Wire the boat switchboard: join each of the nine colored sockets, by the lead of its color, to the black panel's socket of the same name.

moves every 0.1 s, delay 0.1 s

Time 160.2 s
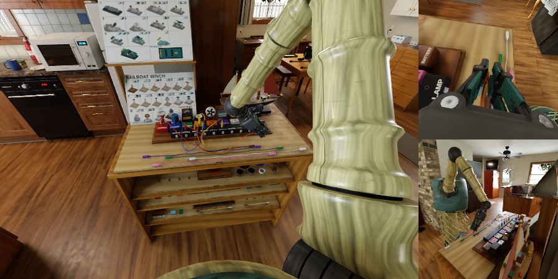C540 R563628423567573511500515401011e563489352 E471539

R465475508502507518500
R462475510503507518500
R461476512503507518500e528501492
R461477514503507518500e527505496
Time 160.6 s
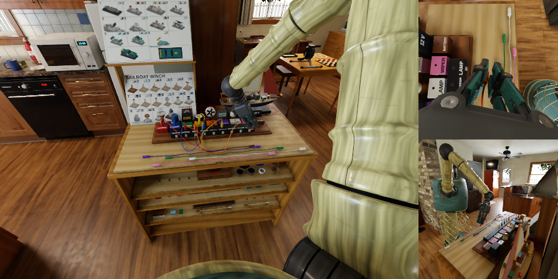C540 R548617426547588508485517403011e574487347 E471539

R462479516503507519500
R462481517503507519500
R462483518503507518500
R463485519503507518500e517514506
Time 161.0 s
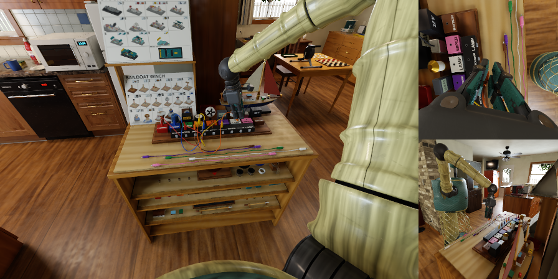C540 R531609433522597509471515406011e582490347 E471539

R465489521503507519500
R469494523503507519500
R471497524503507519500
R473502524504507518500
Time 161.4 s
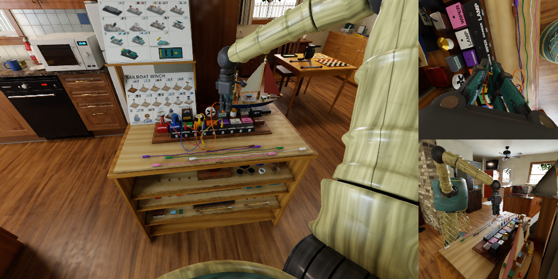C540 R518604441500599511459510409011e587495350 E471539

R477507526504507518500e516526514
R482514528503506516500e514530517
R487520528503505514500e510530518
R491522521502503509500e504523515
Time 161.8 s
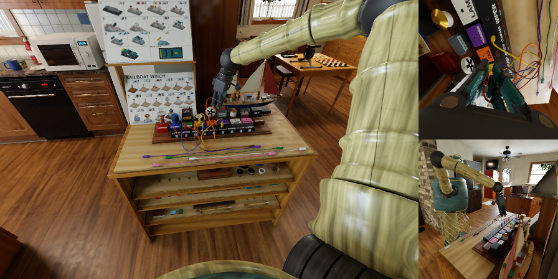C540 R508608454475595517448502414011e592508358 E471539

R495520511501502504500e500516511
R498512504e500508506
Re500502501
hold
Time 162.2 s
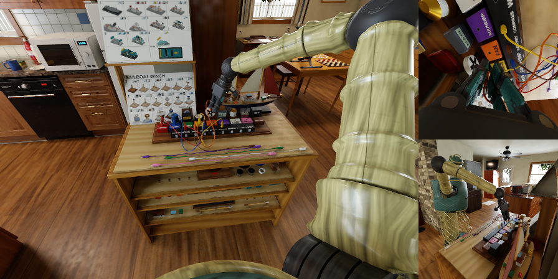C540 R506615458470594519446500416011e593513361 E471539

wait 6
R499499499
hold
hold
R499500499
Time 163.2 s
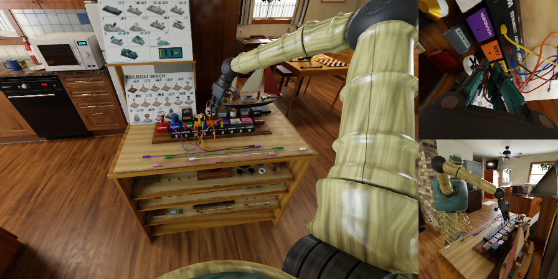C540 R506615458470594519446500416011e592512361 E471539

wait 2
R501506499
R502515499
R503523498
R504526498499500500500
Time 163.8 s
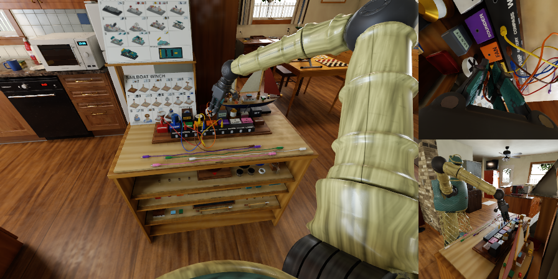C540 R506620458470594519446500416011e592514363 E471539

R503523499
R502519499
R500513499
R499509499
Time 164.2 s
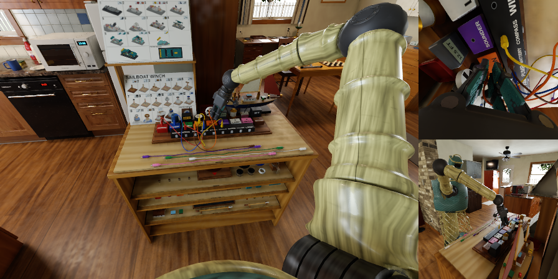C540 R508629458470594518446499416011e591518365 E471539

R499508499
R500508499
hold
hold
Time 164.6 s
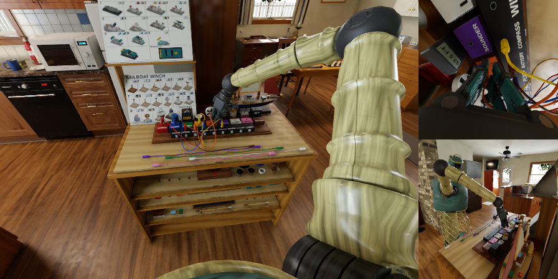C540 R507632458470594518446499416011e591519366 E471539

hold
R500504500
R500506500499500499500
R499507500498500497500
R499506500497500495500
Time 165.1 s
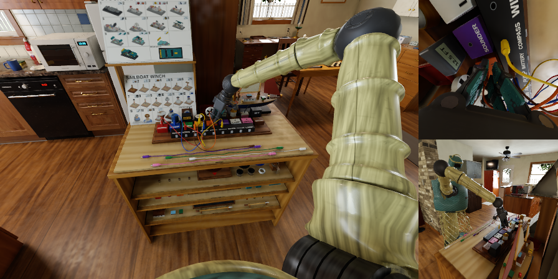C540 R507633458470594518446499416011e590519367 E471539

R500506500496500493500
R500506499495500493500
R500507499496500495500
R501507499498500497500
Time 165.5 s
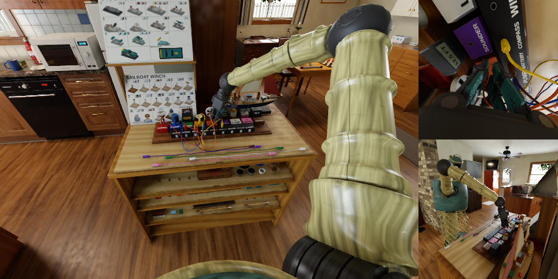C540 R507633458477596514446499416011e585517368 E471539

hold
hold
hold
R501501499e500502501
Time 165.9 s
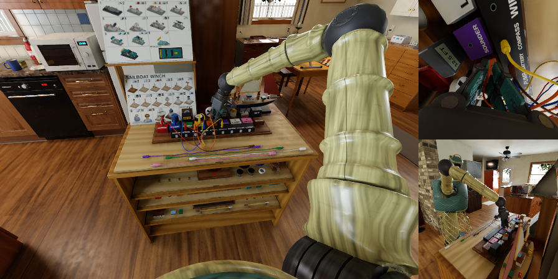C540 R507634458478597514446499416011e584517368 E471539

R501498499
R501497499
hold
hold
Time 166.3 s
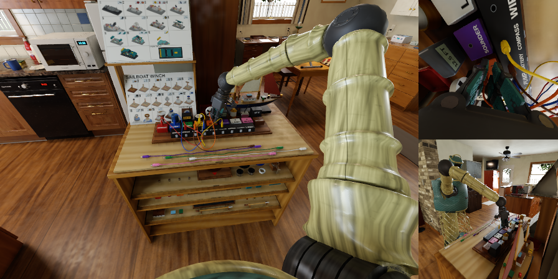C540 R507633458478597513446499416011e584517368 E471539

R500498499500500500510
R500499499500500500508
hold
R500497498
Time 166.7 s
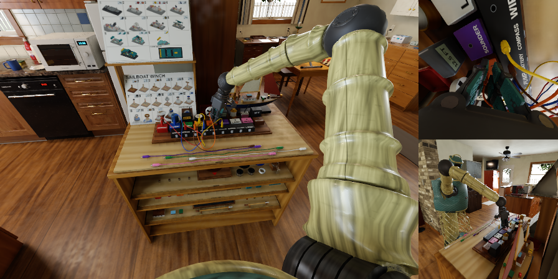C540 R507633458478597513446499416013e584518368 E471539

R502489497
R504480497
R506468495
R509459493500499499500
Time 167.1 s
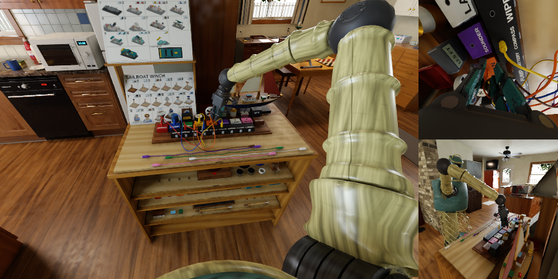C540 R509625457478597513446499416019e587513364 E471539

R512458491498498494500e504478484
R516463488497498488500e493476487
R518474484496497484500
R521485481495496482504
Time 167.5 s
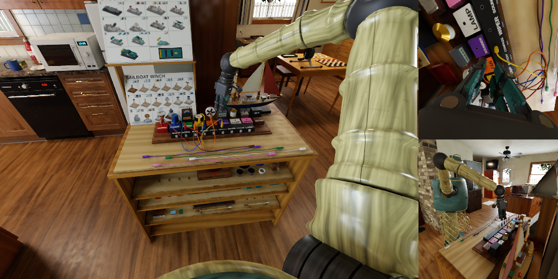C540 R516610452492599509449504414019e586504358 E471539

R525494478494496481500
R526500476495497481508
R528507474495497481500e481484493
R529511472495496481508
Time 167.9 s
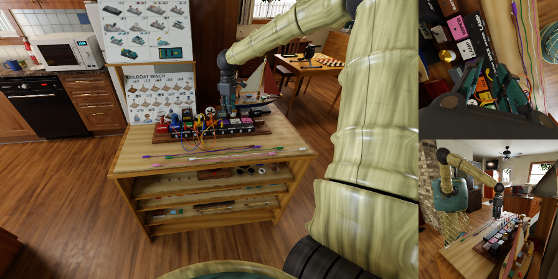C540 R526609443515599503455510411031e580497355 E471539

R530515472495496482500
R529518472495496482507
R528521473495496481500e472494503
R527522474495497481500e470498506
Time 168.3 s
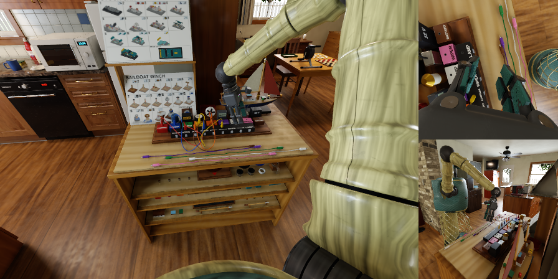C540 R540617430543590498465514408047e569491353 E471539

R525522477495497481500e466501508
R523522479495496481500e463504510
R519519483495496482500
R515516487495497484500
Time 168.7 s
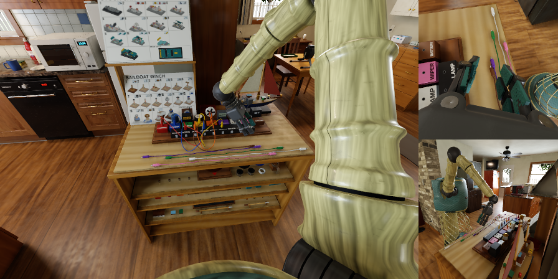C540 R550626421565576495473516405047e555492357 E471539

R510513491496498487500
R507511495498498491500
R504506498499499495500
hold
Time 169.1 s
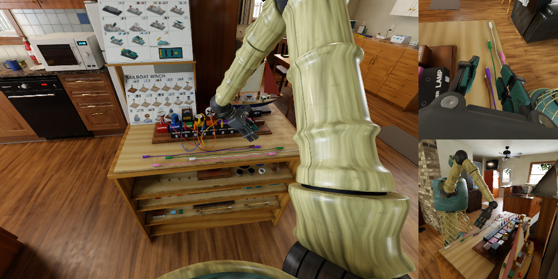C540 R554631419575566494478516404047e545496360 E471539

hold
hold
hold
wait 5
R499502499499498498485
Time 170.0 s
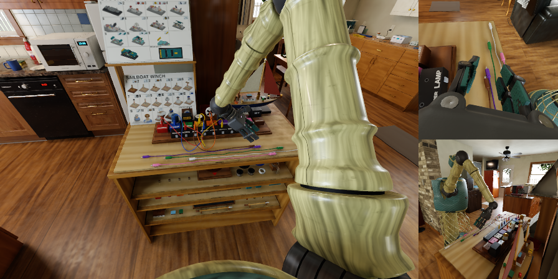C540 R554631419575565494478516404047e545496361 E471539

R498505499498495495470
R497508499497491492500
R496510499496489490500
R495511498495488488500e468514508
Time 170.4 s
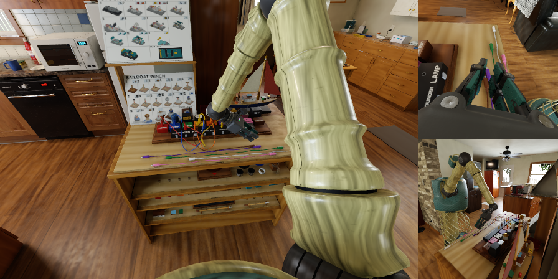C540 R553634419582557500491513401017e535499363 E471539

R495513498495487488500
R495513499495487488500
R496512499495488488500
R496511499496489490500
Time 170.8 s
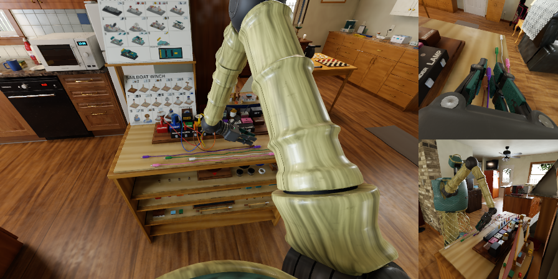C540 R551640418590542512511505401017e520506366 E471539

R498511499497492493500
R500512500498495496500
R502513500e497512506
R501508500
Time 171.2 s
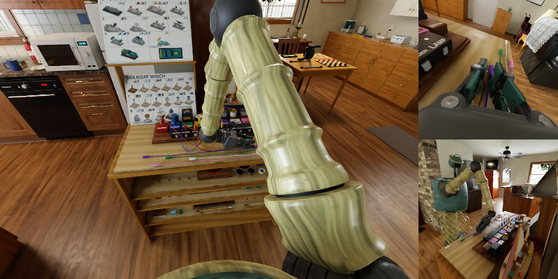C540 R551645418592536518520500402017e514512368 E471539

hold
hold
hold
R501503500500500501483
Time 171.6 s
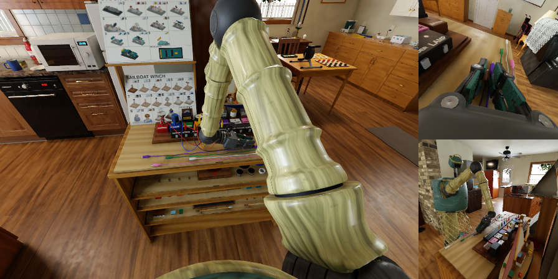C540 R551645419592535519520500402017e514512368 E471539

hold
hold
hold
hold
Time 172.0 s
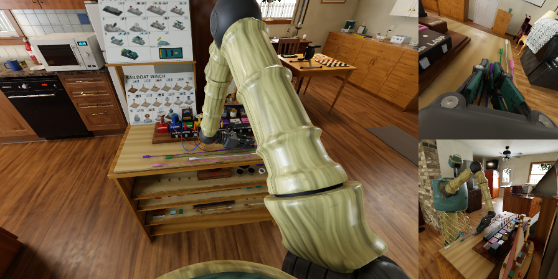C540 R551645418592535518520500402011e514512368 E471539

hold
R501495503
R503487505501501503500
R505483508502503509500
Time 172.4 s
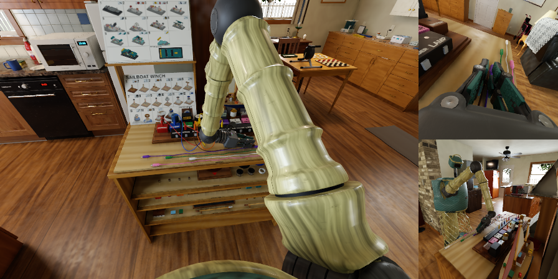C540 R551643419591537518519501402011e516509366 E471539

R506484509503505514500
R506487511503506516500e549478494
R507489513503507517500
R508488515503507518500
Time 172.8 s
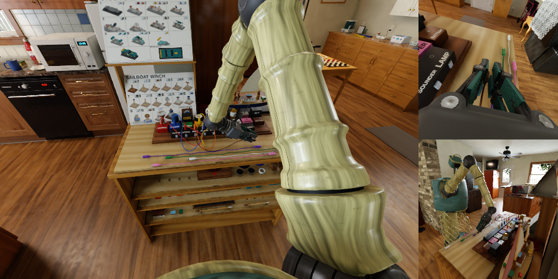C540 R553637423584553513511507401011e529502364 E471539

R508487515503507518500
R508486515503507518500
R509486517504506518500
R510486519504506518500e558496489
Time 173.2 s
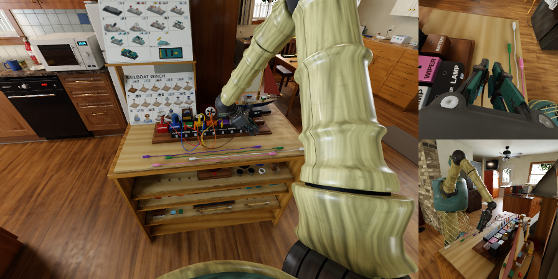C540 R557632430568573508498513401011e552496360 E471539

R510486520503507518500
R510486520503507518500
R510486520504506518500
R510485520504506517500
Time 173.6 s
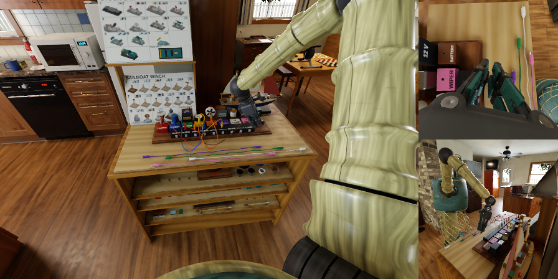C540 R562626440544590507482516403011e581497354 E471539

R511485521503506517500e551515489
R511486521503507518500
R511487521504507518500
R510487520504507518500
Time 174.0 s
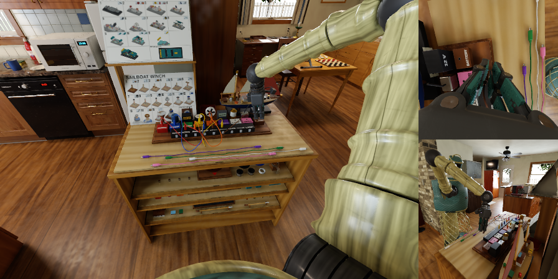C540 R566620448523597507470514406011e597502351 E471539

R509488519504506518500
R509488519504506518500
R510489518503507517500
R509491517503507517500
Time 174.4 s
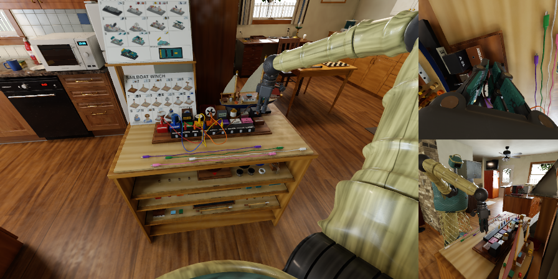C540 R571614458494599512456508410011e617514346 E471539

R507491517504507518500e534533493
R508491517504506517500
R509494518503505514500
R507504514502503508500
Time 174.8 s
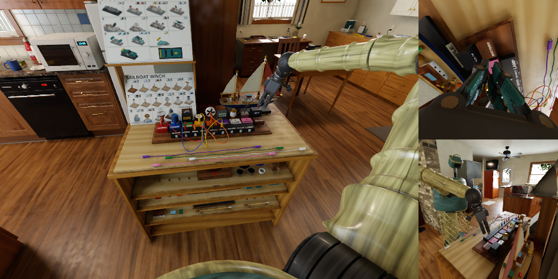C540 R575611465472594518447501415011e629527344 E471539

R503512508
R500509502
hold
R496497497
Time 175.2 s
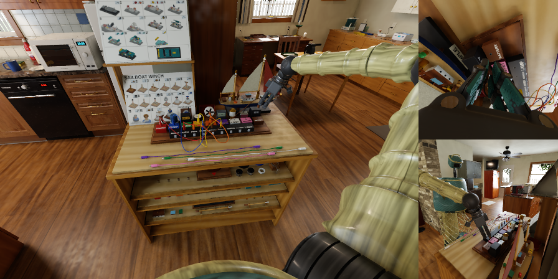C540 R574616466470593519447500415011e626529343 E471539

hold
hold
R495497497500500500500
hold
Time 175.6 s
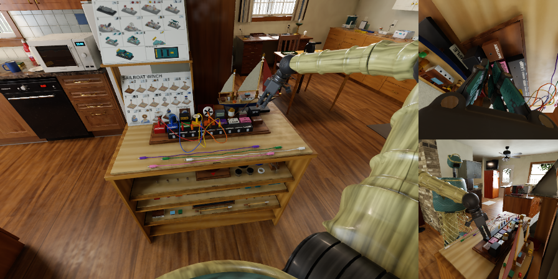C540 R571615465470593519447500415011e624528342 E471539

hold
hold
hold
hold
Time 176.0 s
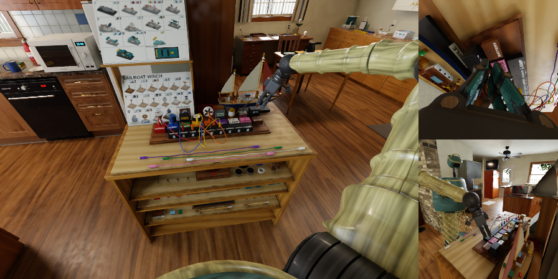C540 R572615465470593519447500415011e624528342 E471539

hold
R501502500
R502503500
hold
